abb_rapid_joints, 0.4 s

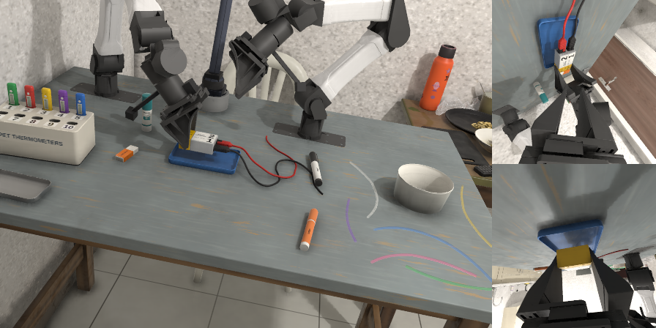R joints 45 15 110 26 61 -42, 314 28 44, -3 64 -77, -100 -7 -2, 50. L joints 59 -45 141 33 105 -43, 247 128 157, 61 -51 -61, 75 11 65, 24. Camera 1227 308 550, -86 -13 -50, -21 97 12
T_ROB_R: MoveAbsJ [44.7,15.3,109.8,26.0,61.5,-42.5], vmax, fine, tool0;
T_ROB_R: g_MoveTo 49.6;
T_ROB_L: MoveAbsJ [59.5,-44.7,140.6,33.1,105.2,-43.4], vmax, fine, tool0;
T_ROB_L: g_MoveTo 23.8;

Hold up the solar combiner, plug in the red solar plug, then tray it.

T_ROB_R: MoveAbsJ [44.7,15.5,109.6,26.6,60.7,-41.9], vmax, fine, tool0;
T_ROB_R: g_MoveTo 39.6;
T_ROB_L: MoveAbsJ [59.5,-44.7,140.6,33.2,105.2,-43.4], vmax, fine, tool0;
